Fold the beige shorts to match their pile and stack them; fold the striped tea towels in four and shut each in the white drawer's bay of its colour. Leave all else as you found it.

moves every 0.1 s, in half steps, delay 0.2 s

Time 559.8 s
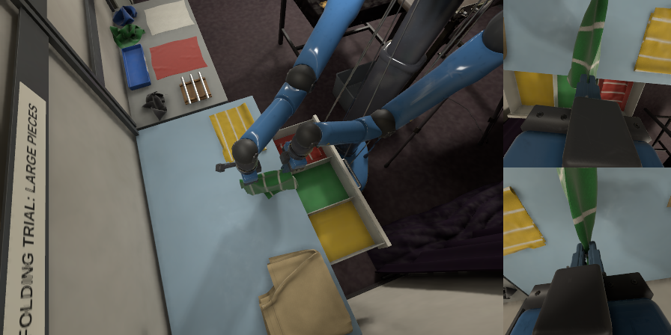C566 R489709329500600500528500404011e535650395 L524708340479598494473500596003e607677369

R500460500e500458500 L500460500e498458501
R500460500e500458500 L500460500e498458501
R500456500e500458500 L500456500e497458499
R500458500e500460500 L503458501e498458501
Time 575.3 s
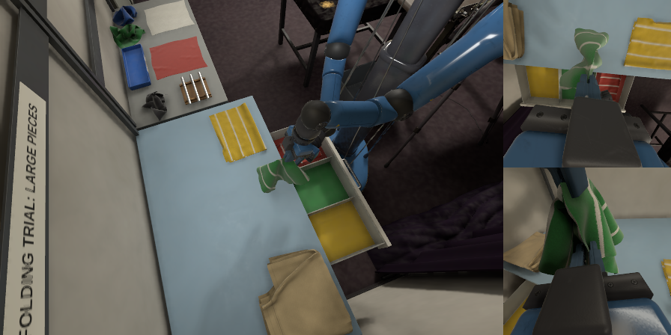C566 R525707340430511430429500571013e579673455 L524685340479598494473500596003e608653369

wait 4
R500500500500500500487
hold
hold
hold
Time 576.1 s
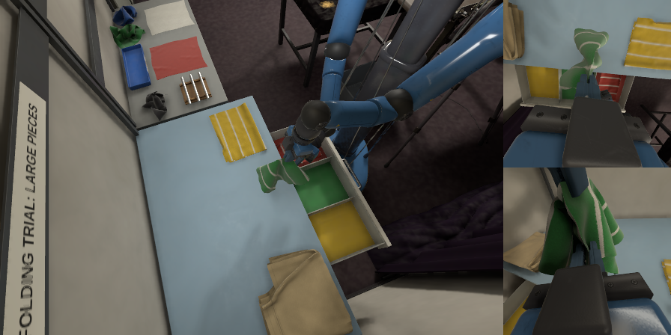C566 R525707340430511430429500571013e579673455 L524685340479598494473500596003e608653369

hold
hold
hold
hold
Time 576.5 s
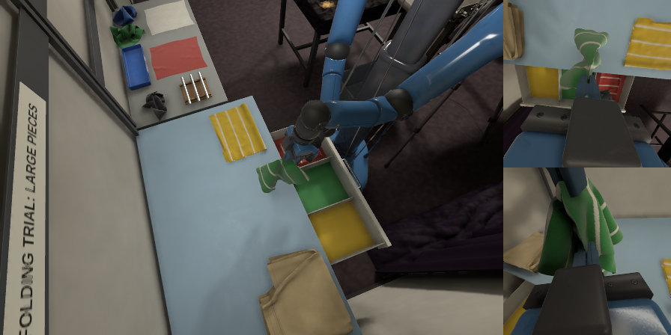C566 R525707340429511430430501571006e579673455 L524685340479598494473500596003e608653369

hold
hold
hold
hold
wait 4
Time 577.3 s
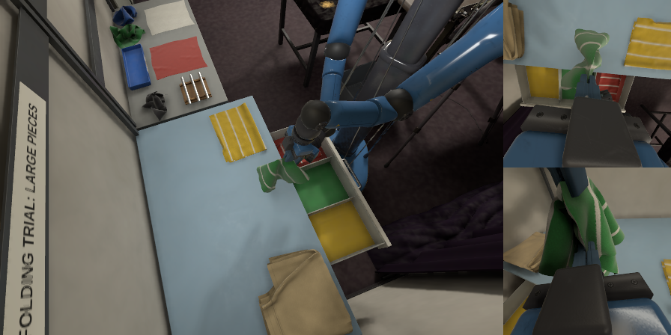C566 R525707340430511430429500571006e579673455 L524685340479598494473500596003e608653369

hold
hold
R502498499499498503500
hold
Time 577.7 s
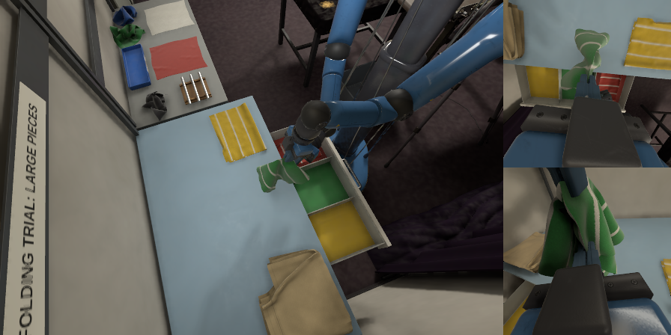C566 R525708340429512431430501572006e579673454 L524685340479598494473500596003e608653369

hold
hold
hold
hold
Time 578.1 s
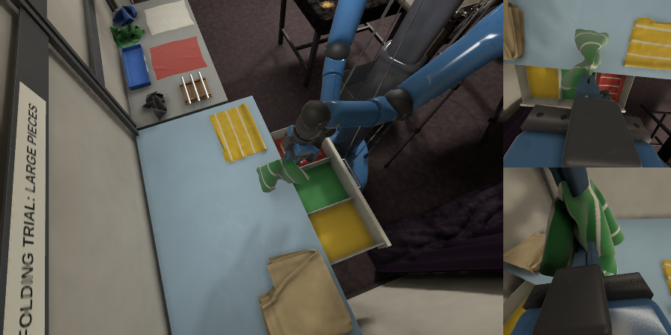C566 R525707340429511430430500571006e579673454 L524685340479598494473500596003e608653369

hold
hold
hold
hold
hold
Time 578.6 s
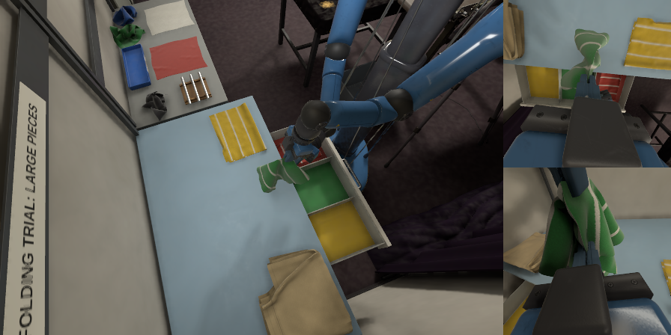C566 R525707339429511430429500571006e579673454 L524685340479598494473500596003e608653369

hold
hold
hold
hold
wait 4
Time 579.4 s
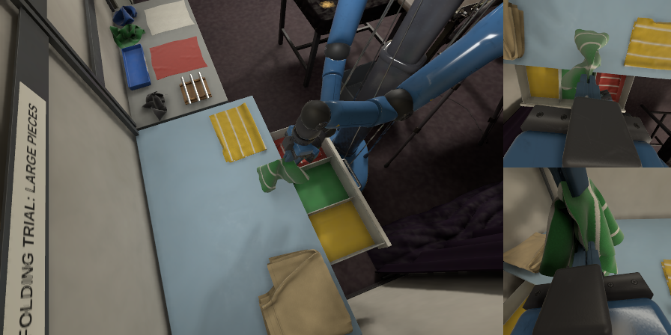C566 R525707339429511430430500571006e579673454 L524685340479598494473500596003e608653369

hold
hold
hold
hold
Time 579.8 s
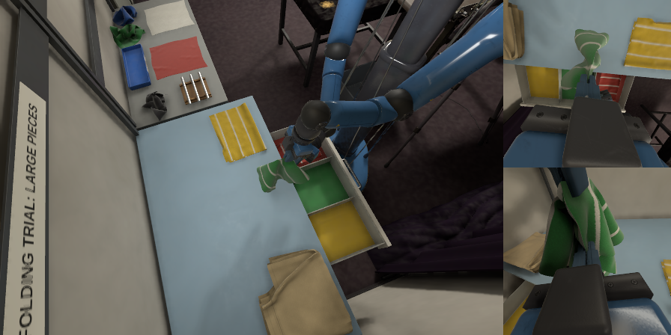C566 R525707340429511430430500571006e579673454 L524685340479598494473500596003e608653369

hold
hold
hold
hold
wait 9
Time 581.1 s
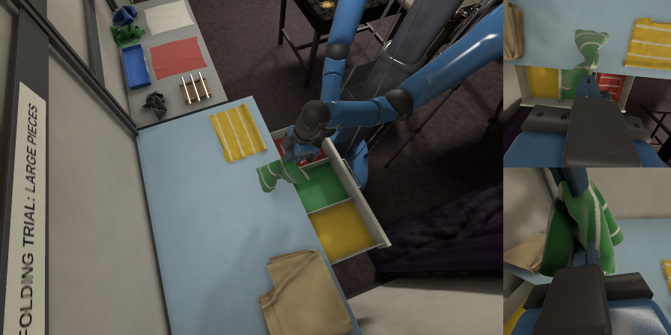C566 R525707340429511430430500571006e579673454 L524685340479598494473500596003e608653369

hold
hold
hold
hold
hold
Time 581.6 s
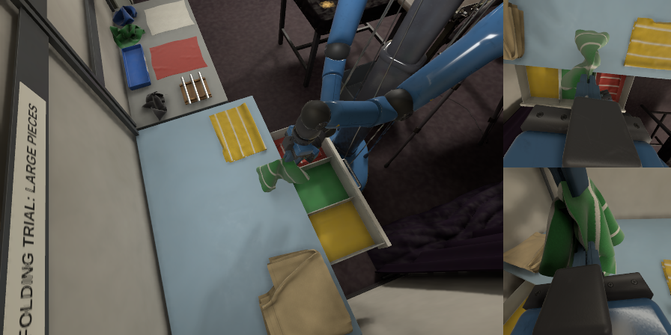C566 R525707339429511430430500571006e579673454 L524685340479598494473500596003e608653369

hold
hold
hold
hold
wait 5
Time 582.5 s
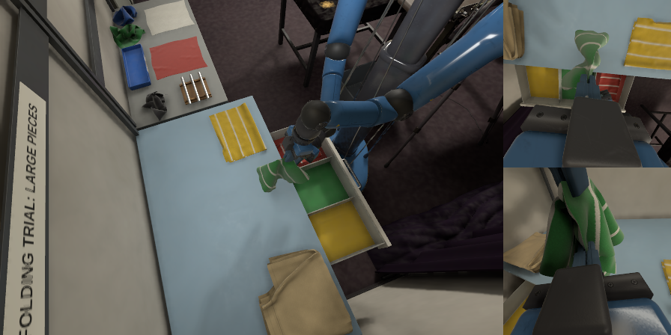C566 R525707339430511430429500571006e579673454 L524685340479598494473500596003e608653369

hold
hold
hold
hold
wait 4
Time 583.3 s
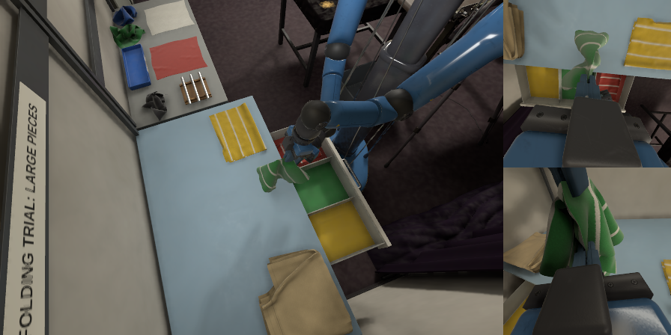C566 R525707339429511430430500571006e579673454 L524685340479598494473500596003e608653369

hold
hold
hold
hold
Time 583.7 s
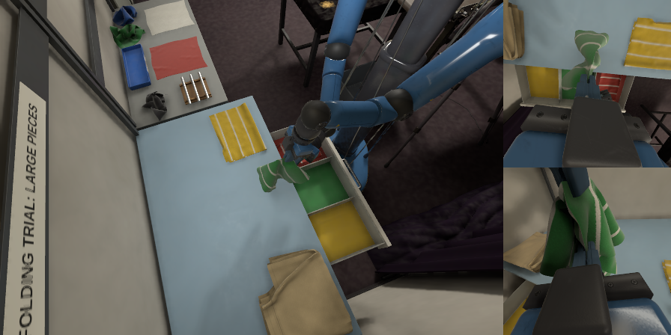C566 R525707339430511429429500570006e579673455 L524685340479598494473500596003e608653369

hold
R499498503503500501500
R498498505505500504500
R499498510508500507500
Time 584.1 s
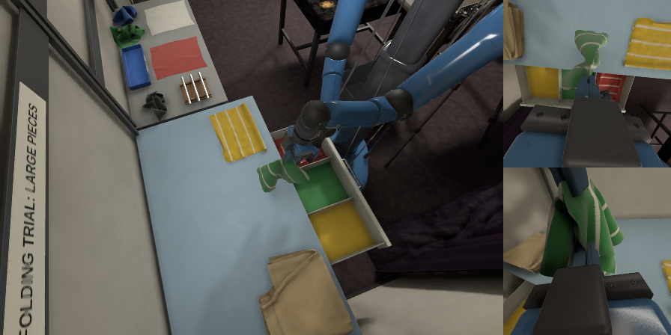C566 R525707340429511430430500571006e579673454 L524685340479598494473500596003e608653369

R498498513515498510500
R497496515519498515500
R496494518522500515500
R497494520525500516500
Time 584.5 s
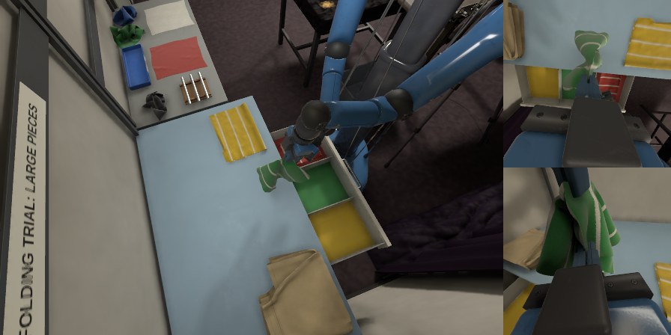C566 R524707341429512430429491570006e579673456 L524686340479598494473500596003e608653369

R495492521527500520500 L502498499
R494492522527500520500
R495492521527498520500
R496490518527498520500 L500498500
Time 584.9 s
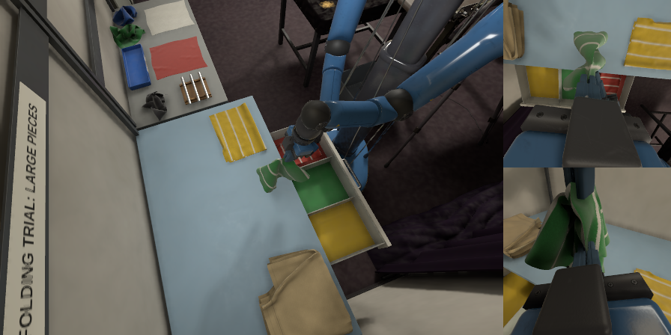C566 R523706346428515432432469566006e580673460 L524685340479598494473500596003e608653369

R494488519527498520500
R496490518528498519500
R496490518527498520500 L500498500
R497488515527498517500
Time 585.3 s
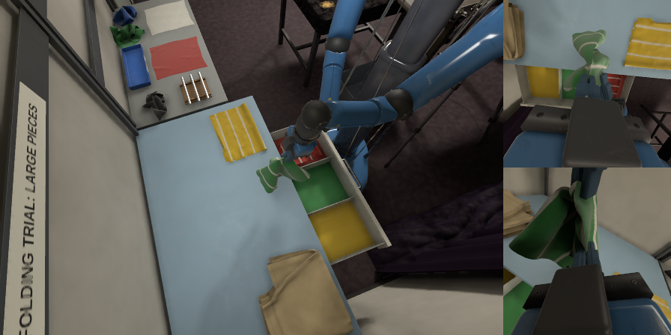C566 R522704350427518435437446556006e581673464 L524685340479598494473500596003e608653369

R495488516527498517500 L502498499
R497488515529496516500
R496486514528496514500 L500498500
R494486515528494514500
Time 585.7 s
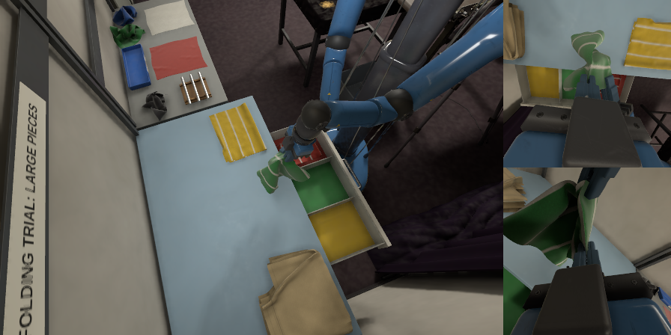C566 R521701354425521437445428542006e582673467 L524685340479598494473500596003e607653369

R495486516530494513500 L499496498
R497484515530494513500
R496482514531494515500 L502498499499500503500
R496482514531494515500 L502498499
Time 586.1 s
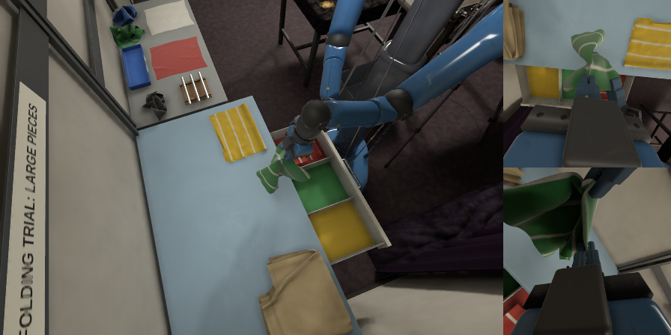C566 R520698357425526439453415522006e582673470 L524685339479598495473500596004e607653369

R496482514530494513500
R496480514530494513500 L501496497498500501500
R496480514530494513500 L501496497498500501527
R496482514529496512500 L501496497498500501500
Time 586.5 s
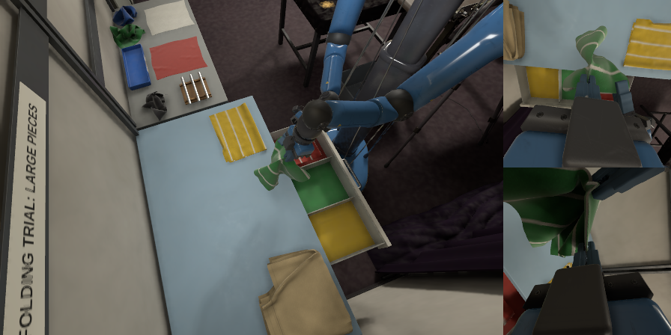C566 R519694359425531442462407499006e583672471 L524685340478597495473499596004e608654369

R495484512526496511500 L500496496
R497486506518496508500
R497490504510498506500
R500492500505500504500
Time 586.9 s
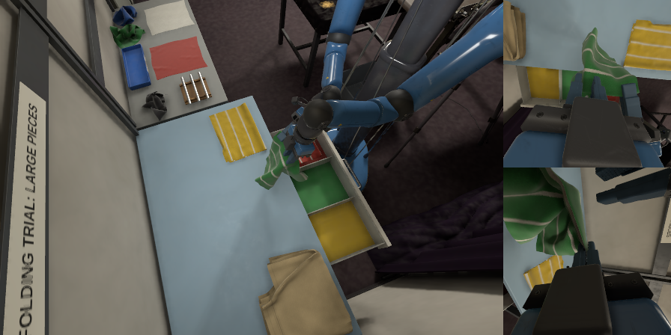C566 R518690362424536447472407477006e583672471 L524684339477597494473500596028e608654369

hold
R500500500
hold
hold
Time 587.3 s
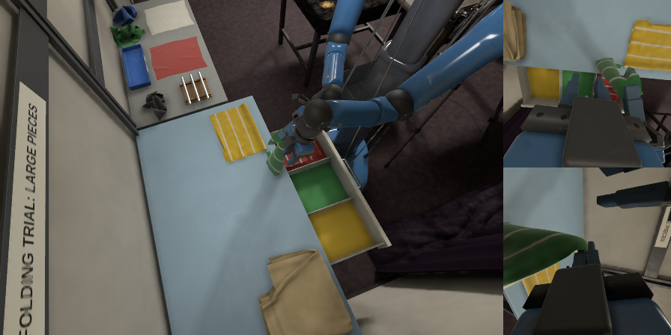C566 R518689362423537448475407472006e583673470 L524684339478597494473500596031e608654369

hold
R499494503507498501500 L503494494500500504503
R498488505514496504500 L505490484498502508506
R498484508517494507500 L509490475497502511500
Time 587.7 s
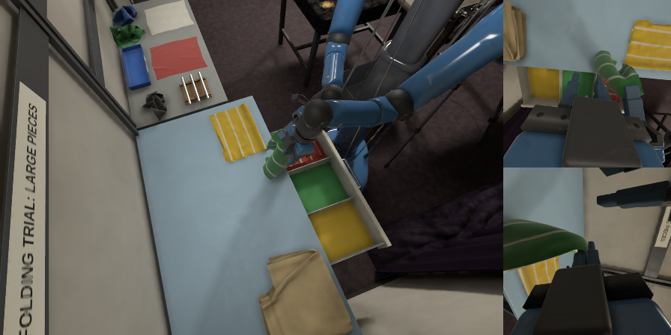C566 R518689362423536448475407473006e583672470 L524684339478597494473500596031e608654369

R497480511523494508500 L516490471498502513509
R497478511525494509500 L520494473498506513500
R499476507525494509500 L519498476497508515503
R497474504526494511500 L523506479499510519500
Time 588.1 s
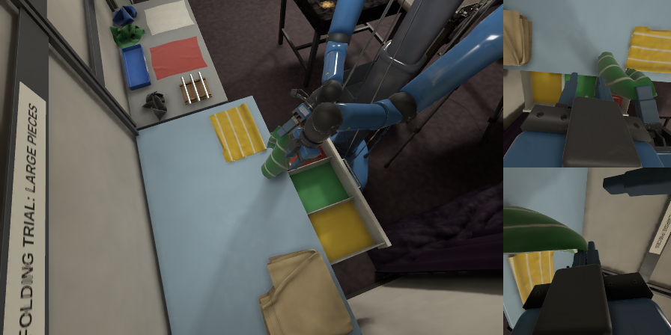C566 R517686364423540450480411459006e583673470 L526682334470595492475500597040e612656368

R499474503526494511500 L526514481500512521500
R499474503525494509500 L529520482501514522500
R499474503525494509500 L530524484501516522505
R499474503525494509500 L532528487502518524500
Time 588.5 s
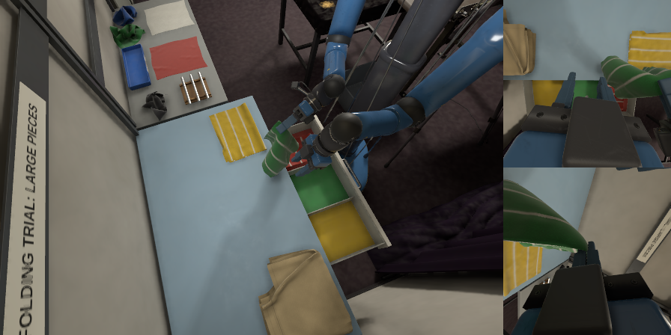C566 R517681365422543454489420442006e582673468 L531683329457590494482498598043e622662368

R501474502525492509500 L531530490503520526500
R500474500527494508500 L528528494503520526500
R500474500527494508500 L529530498503518523500
R500474500527494508500 L530534504504518525500
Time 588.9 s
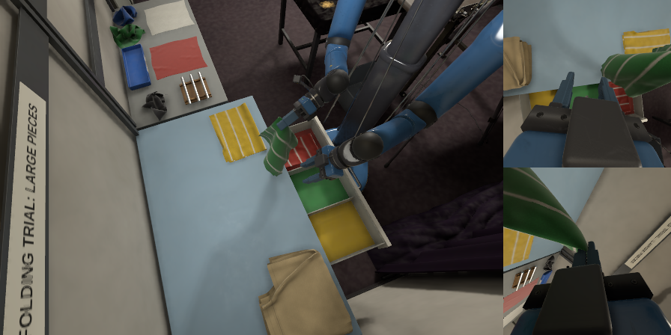C566 R517675366421546459499432427006e581673464 L538689327441580502497495600048e635667370

R502474499526494506500 L530534513504518525500
R504476498525494505500 L530536522504514525500
R503476501528496505500 L531538529504512525500
R503474501528496505500 L529540532503512526500
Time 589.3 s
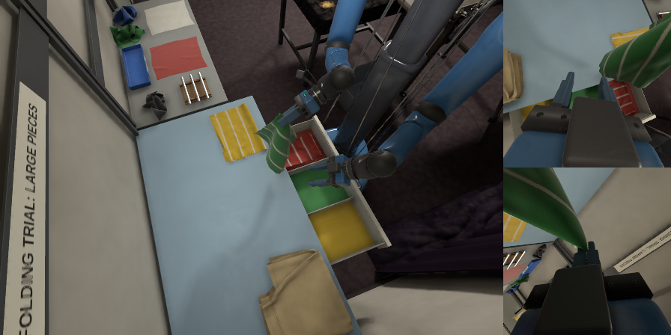C566 R517669366420550465506449414006e579673457 L545696328428568514512493599048e645670374

R504476500527494504500 L524540537503510526500
R506480499526494502500 L519540540504508525500
R505480497524496503500 L516540542504506525500
R504482498522496502500 L512538543504504528500
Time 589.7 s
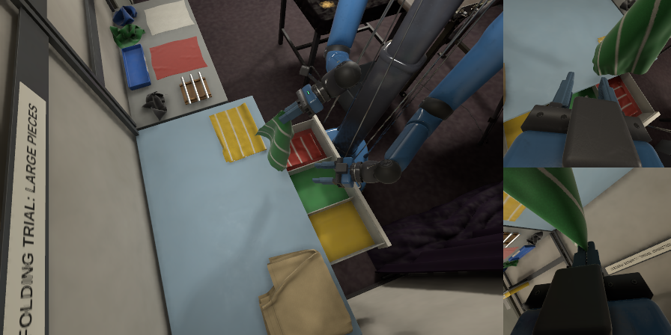C566 R518664366420553473511468406006e578672450 L551705335417552522522494597048e653672381

R504486498522496502500 L510534547503502526500
R505486497521496500500 L507532551502500524500
R505488497518496499500 L506528549502498521500
R505490497514496501500 L505524543502498520500
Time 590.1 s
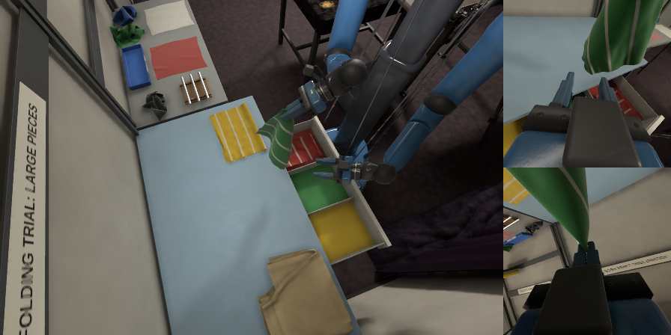C566 R519660365419556480515486402006e577671443 L553714345410534526527497596048e658673387

R504494498512498501500 L506520536501500515500
R502496499507500501500 L504512525501500511500
R502498499505500502500 L502506517501500506500
L500504509
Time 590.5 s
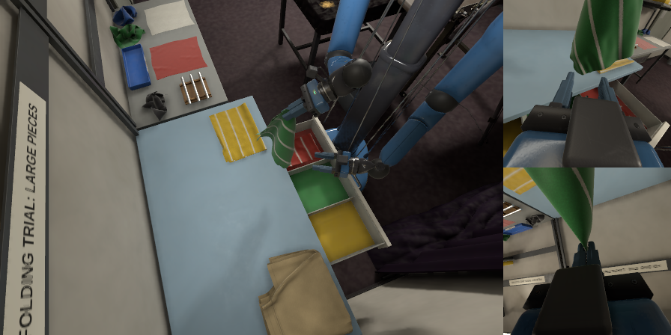C566 R520658364420558484517498402006e577670438 L555719354405520525526500597048e661673390

R500498500
hold
hold
hold
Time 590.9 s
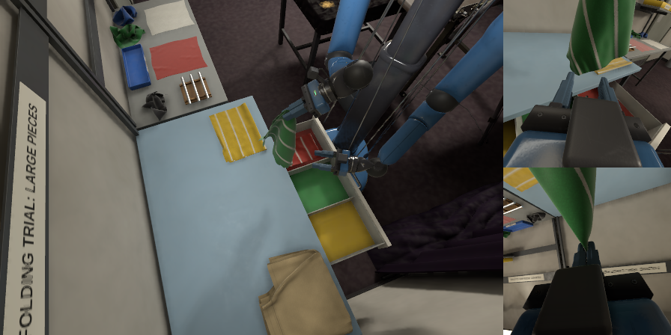C566 R520658364419557486517500402006e577670437 L555721356405517525526500597048e662673390

hold
hold
hold
hold
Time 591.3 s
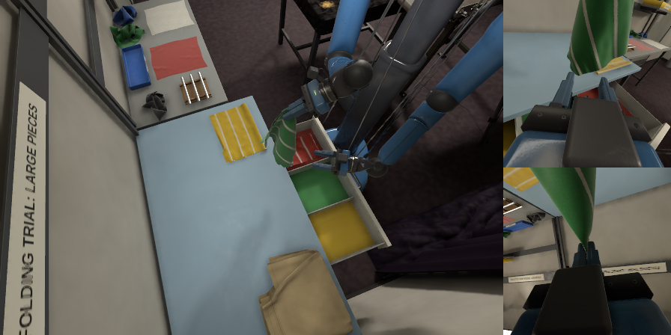C566 R520658364419558486517500401006e577670437 L555720356405517525526500597048e662673390

hold
hold
hold
hold
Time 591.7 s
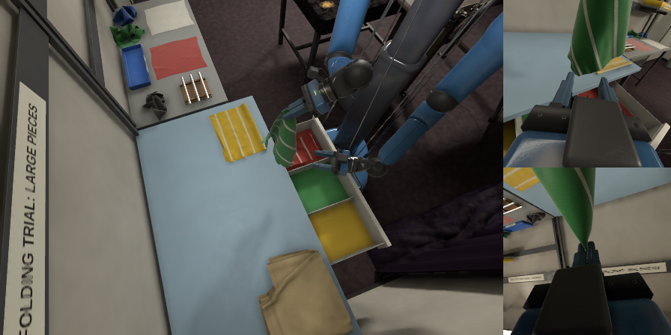C566 R520658364419557486517500402006e577670437 L555720356405517526526500597048e662673390

hold
hold
hold
hold
hold
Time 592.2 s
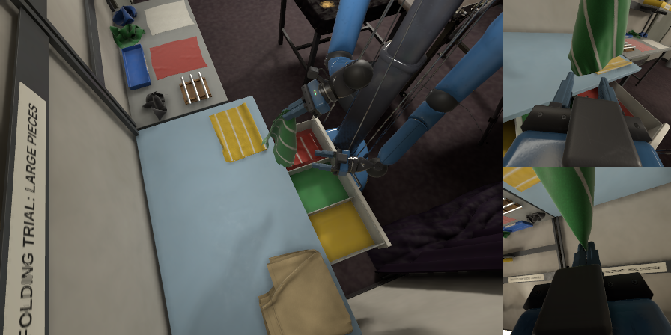C566 R520658364419557486517500402006e577670437 L555720356405517525526500597048e662673390

hold
R502500499499498498500
hold
hold
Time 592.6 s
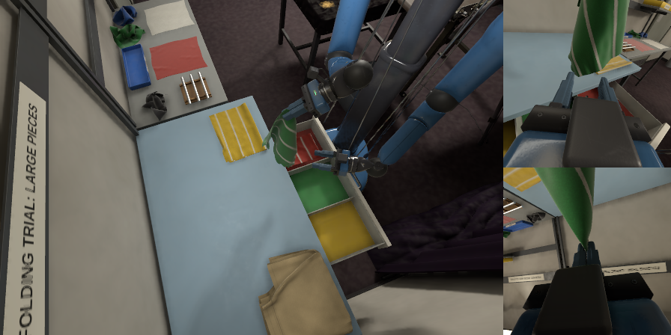C566 R520658364419557486517500402006e577670437 L555720356405517525526500597048e662673390

hold
hold
hold
hold
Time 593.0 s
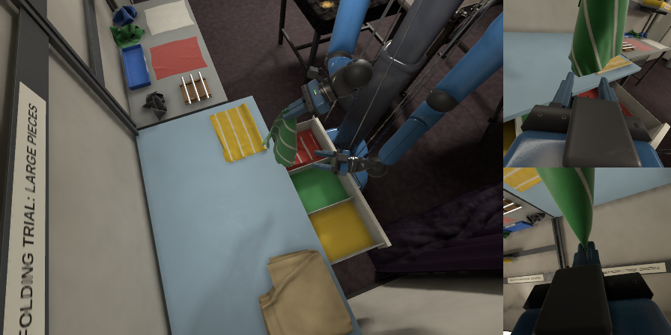C566 R520658364420558485518500402006e577670438 L555720356405517525526500597048e662673390

hold
hold
hold
hold
hold
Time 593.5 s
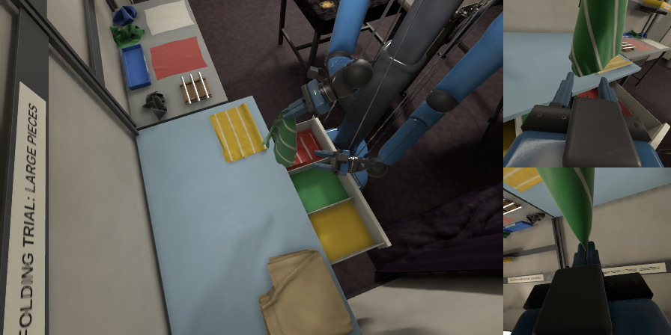C566 R520658364420558485518500402006e577670438 L555720356405517526526500597048e662673390

hold
hold
hold
hold
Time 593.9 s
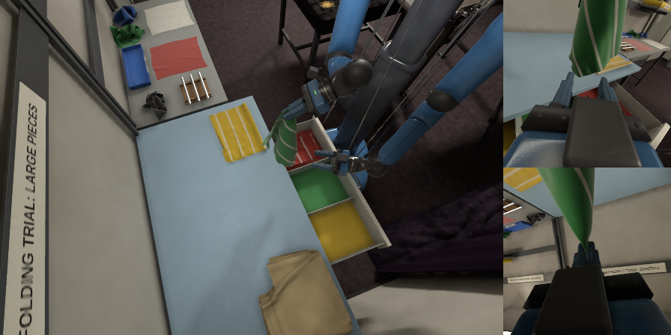C566 R520658364420558486518500402006e577670437 L555720356405517525526500597048e662673390

hold
hold
hold
hold
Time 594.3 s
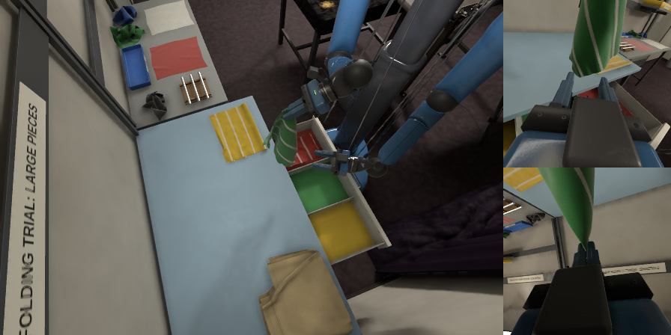C566 R520658364420558485518500402006e577670438 L555720356405517526526500597048e662673390

hold
hold
hold
hold
